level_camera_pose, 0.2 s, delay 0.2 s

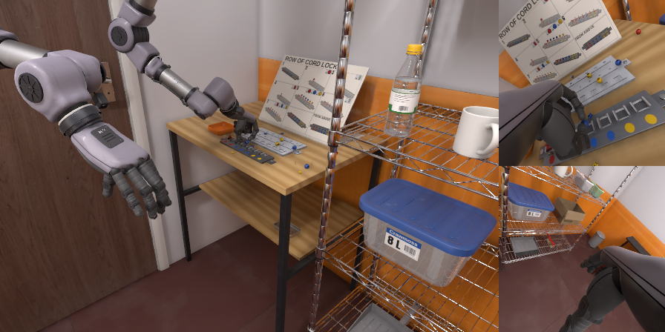R -205 303 478, 0 100 0, 94 0 -35, 96, tips 15 -12 123, 26 105 124, 5 106 125, -16 106 122, -40 102 103. L -15 439 1052, 1 100 0, -66 1 -75, 0, tips 15 -35 109, 22 -56 110, 5 -45 66, -12 -41 59, -27 -39 54. Base. Camera 1273, 0 45 89, 100 1 0
R449576370500600500594500465096t500500500i500500500m500500500r500500500l500500500 L496610513501600500434501425000t500500500i500500500m500500500r500500500l500500500 B500500500

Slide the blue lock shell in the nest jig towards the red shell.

L496611513501600500434501425000t501496499i500503498r500501501
